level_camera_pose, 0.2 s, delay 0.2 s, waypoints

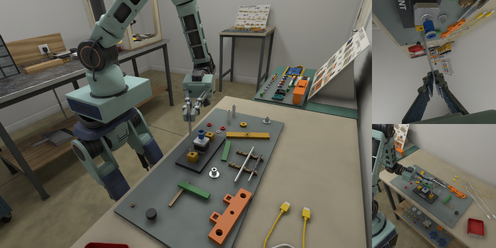R -10 290 508, -22 15 -97, 98 0 -22, 7. Base. Camera 475, -4 53 84, 100 7 0
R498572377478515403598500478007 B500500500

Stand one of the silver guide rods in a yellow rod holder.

R498574377478515403598500478000
